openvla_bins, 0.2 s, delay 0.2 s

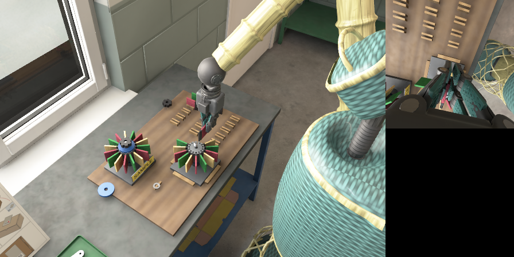R 57 -16 1216, 0 68 73, 81 43 -40, 6. Camera 1046, 0 -69 -73

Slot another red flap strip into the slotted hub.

129 129 131 128 129 129 0
